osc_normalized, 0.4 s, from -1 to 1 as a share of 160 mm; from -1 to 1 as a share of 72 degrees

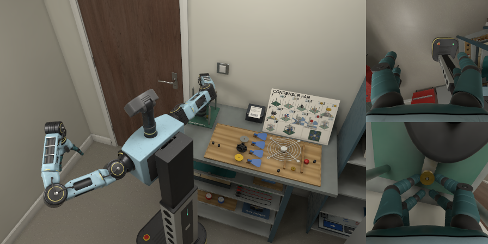R 252 -720 42, -5 5 -100, 80 60 -1, 24, tips 18 -19 131, 19 21 131, -19 11 130, -19 -11 130. L 339 321 314, 0 0 -100, 0 -100 0, 112, tips 19 66 131, 19 -66 131, -19 -66 131, -19 66 131. Base. Camera -752 657 1457, 48 -54 -69, -77 -64 -4

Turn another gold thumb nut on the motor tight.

[0.000, 0.000, 0.000, 0.000, 0.001, 0.005, 0.93, 0.000, 0.088, -0.064, 0.000, -0.226, -0.112, 0.000, -0.191, -0.122, 0.000, 0.184, -0.122, 0.000, 0.001, 0.000, 0.000, 0.000, 0.000, -1.00, 0.000, 0.000, 0.000, 0.000, 0.000, 0.000, 0.000, 0.000, 0.000, 0.000, 0.000, 0.000, 0.000, 0.000, 0.000]
